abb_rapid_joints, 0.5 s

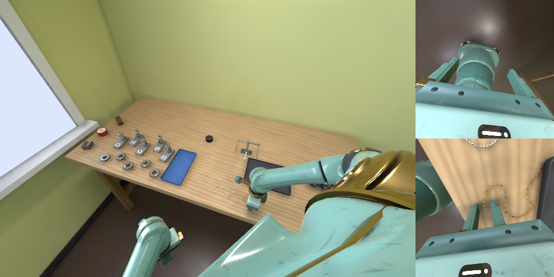R joints 5 63 -54 97 64 -60 20, 243 -402 12, 0 0 -100, 53 -85 0, 26. L joints 10 -3 -49 85 42 -113 86, 285 -10 45, 0 0 -100, 0 -100 0, 110. Torso joints 513. Head -36 43. Camera 89 -48 736, 60 -43 -68, -58 -81 0
T_ROB_R: MoveAbsJ [5.2,63.3,-53.5,96.6,64.0,-60.0,20.1], vmax, fine, tool0;
T_ROB_R: g_MoveTo 26.3;
T_ROB_L: MoveAbsJ [9.8,-2.5,-48.8,85.1,41.8,-113.1,86.1], vmax, fine, tool0;
T_ROB_L: g_MoveTo 110.0;
Set_torso [512.8];
Set_head [-35.6,43.0];

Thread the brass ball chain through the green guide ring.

T_ROB_R: MoveAbsJ [5.3,63.3,-53.5,96.6,64.3,-60.1,20.0], vmax, fine, tool0;
T_ROB_R: g_MoveTo 5.4;
